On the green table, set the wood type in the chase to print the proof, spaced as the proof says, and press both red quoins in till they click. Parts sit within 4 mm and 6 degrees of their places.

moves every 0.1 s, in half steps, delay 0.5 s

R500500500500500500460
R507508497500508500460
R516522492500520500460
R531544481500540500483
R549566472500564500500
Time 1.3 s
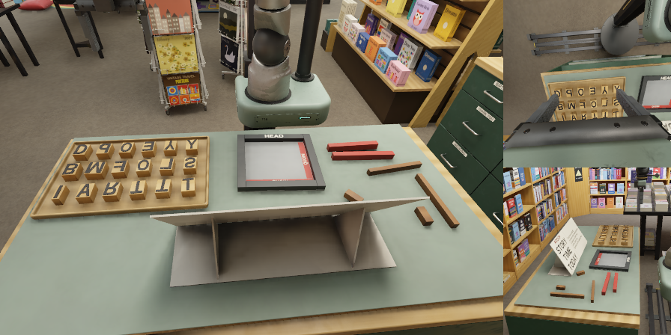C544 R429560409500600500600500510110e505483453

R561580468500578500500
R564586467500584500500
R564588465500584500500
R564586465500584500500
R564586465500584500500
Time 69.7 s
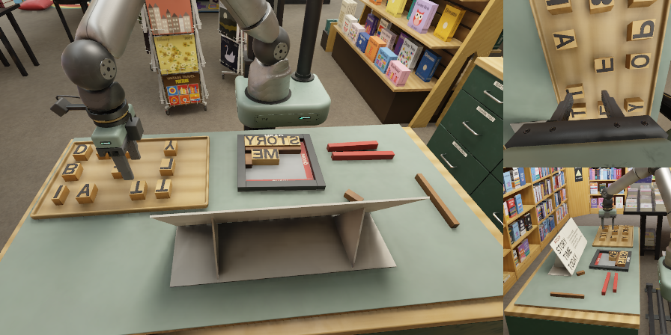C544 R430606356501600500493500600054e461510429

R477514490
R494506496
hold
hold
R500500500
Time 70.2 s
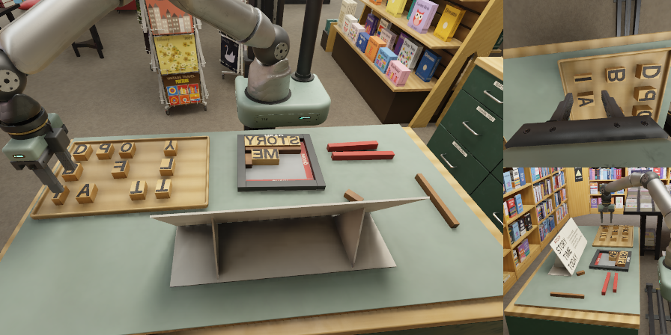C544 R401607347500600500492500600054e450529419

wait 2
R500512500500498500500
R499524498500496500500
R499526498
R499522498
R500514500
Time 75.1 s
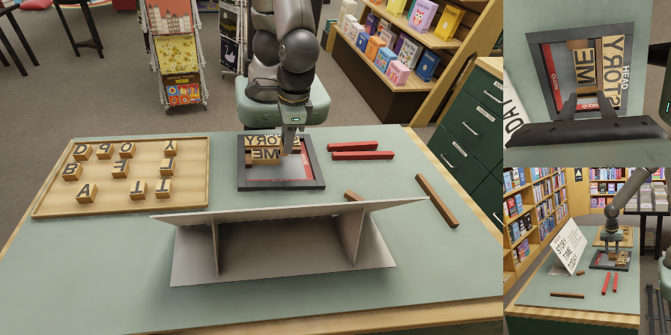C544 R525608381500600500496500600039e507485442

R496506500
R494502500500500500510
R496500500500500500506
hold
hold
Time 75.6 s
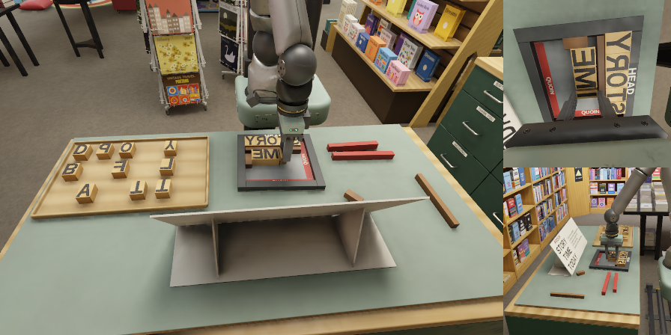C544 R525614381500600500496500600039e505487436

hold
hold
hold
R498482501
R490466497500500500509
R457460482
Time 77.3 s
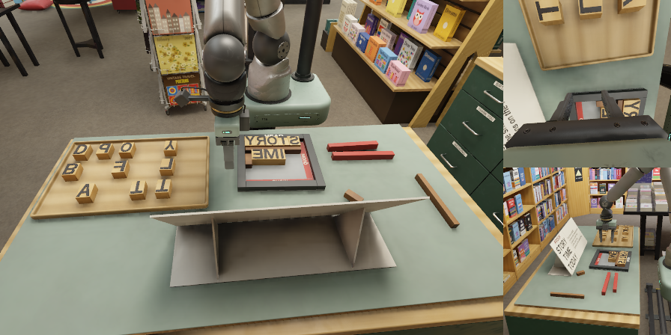C544 R483605364501600500494500600054e486492435

R474514489
R494508496
hold
hold
R500500500
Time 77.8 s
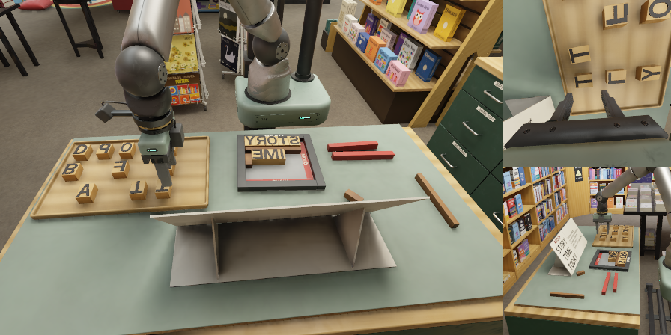C544 R455607353500600500493500600054e472503428

hold
R500502500
R500512500
R501522502
R500524500
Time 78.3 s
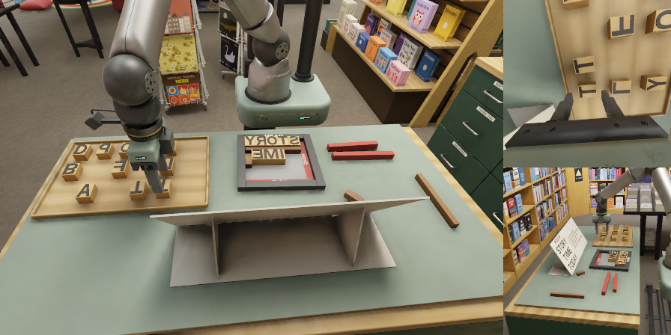C544 R453609352500600500493500600054e471503427

R500520500
R500514500
R500508500
hold
hold
R500500500500500500476
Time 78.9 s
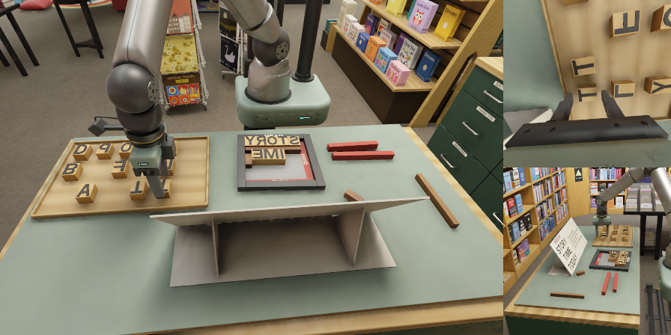C544 R453613352500600500493500600054e470505425

hold
hold
hold
hold
hold
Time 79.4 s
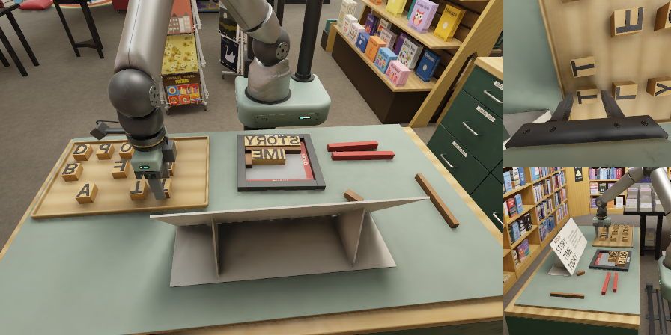C544 R453614352500600500493500600039e470505425

R500490500
R503476501
R515460505500504500500
R530452512500514500500
R554462522500540500500
R573478528500568500500
R580490529500588500500
R581498531500598500500
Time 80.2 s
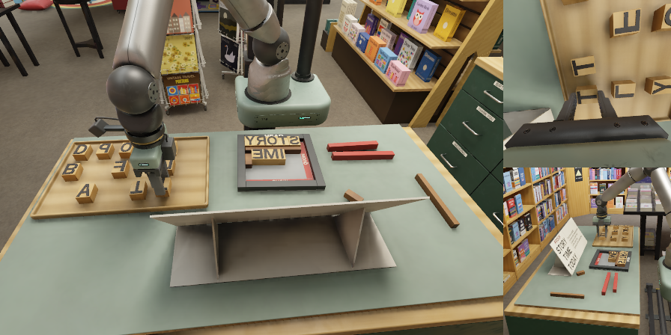C544 R454611352500600500494500600039e472503427

R579500532502600499500
R579500532502602499500
R578500530500602500500
R578500530500602500500
R581500531499604498500
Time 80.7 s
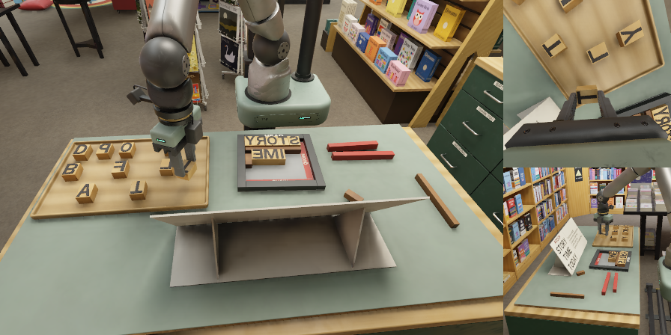C544 R472604359500600500550501587039e489492432

R581500531499604498500
R579500532500602500500
R578500530502602499500
R580500529501602497500
R578500530500602500500
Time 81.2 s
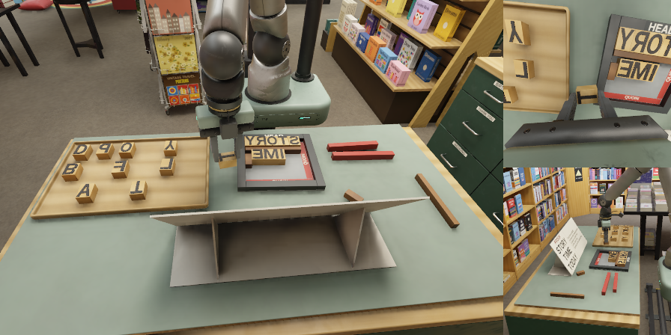C544 R494604367500600500600500507039e505487437

R574502530500596500500
R566504526500586500500
R548512518500564500500
R530518510499538498500
R512514504499518498500
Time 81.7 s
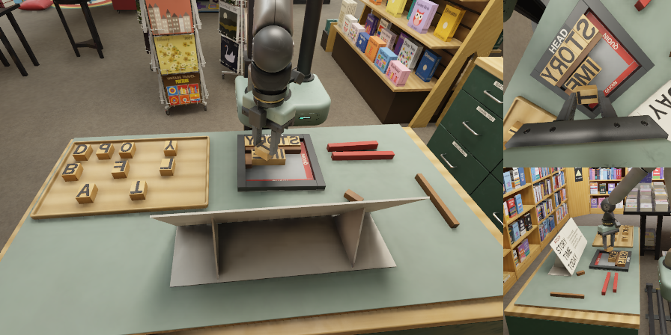C544 R516604376500600500561500420039e515484443

R503508503
hold
hold
hold
R500512500e491502487
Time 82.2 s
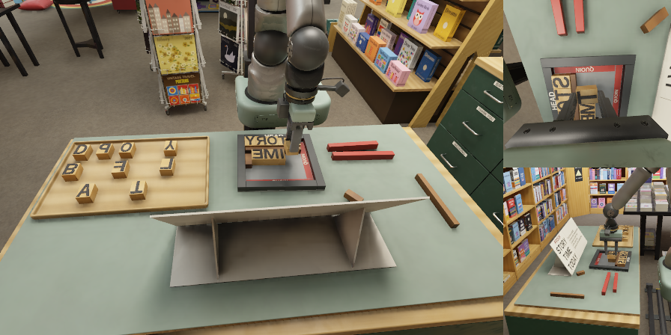C544 R529607381500600500505500400039e518484444

R500524500e491506476
R499528498
R502526499
R500518500
R498510501
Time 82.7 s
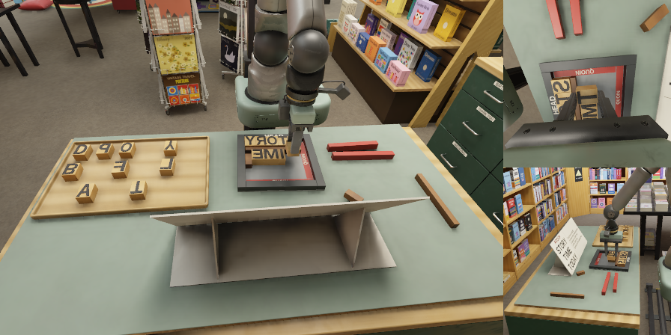C544 R530608382500600500504500400039e518484442

R496504500
R494502500500500500510
R496500500500500500506
hold
hold
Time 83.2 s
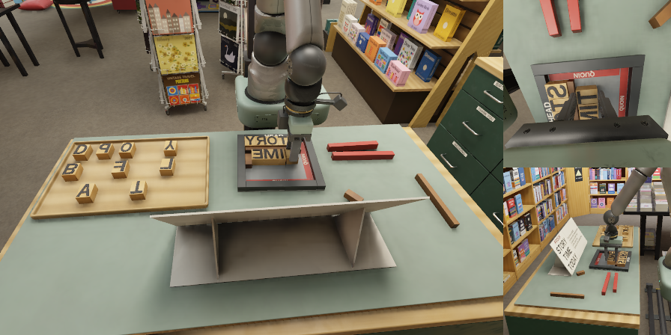C544 R530614381500600500504500400039e517485437

hold
hold
R502484499
R509468495500496500540
R532460473500482500540
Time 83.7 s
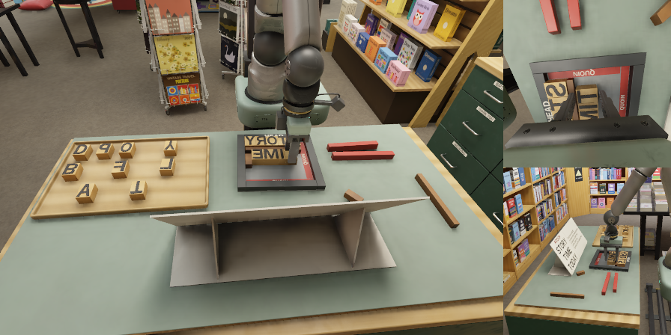C544 R529614381500600500504500400045e517485437

R561462447500466500538
R580476430500452500500
R590492422500444500500
R589504421500444500500
R580510430500450500500
R556518451500462500500
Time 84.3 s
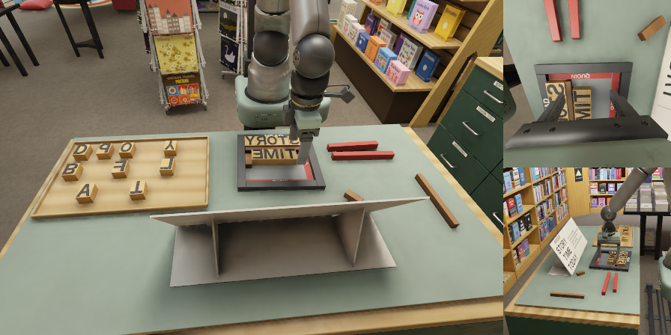C544 R536606375500600500518500402100e518485438

R533526470500478500500
R514520486499490498500
R505510496
hold
hold
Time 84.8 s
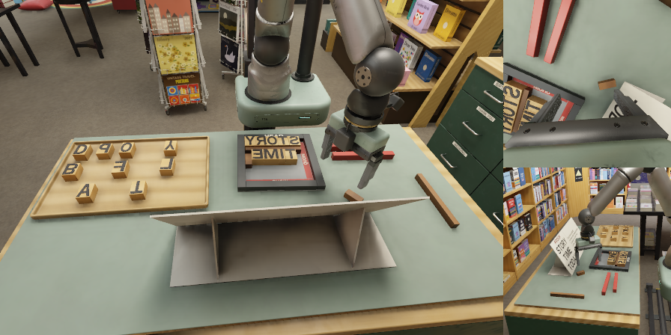C544 R558608356499600501561501421101e523494419

hold
R496516501500496500500
R496530501500490500500
R498532501
R499526503
R501518502
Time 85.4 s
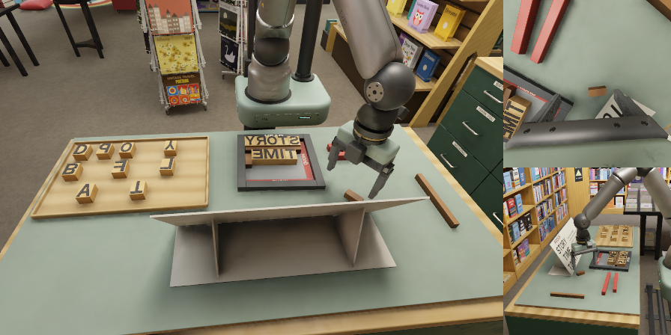C544 R560610354500600500565500424101e523496415

R500510500
hold
hold
R500500500500500500460
R500500500500500500460
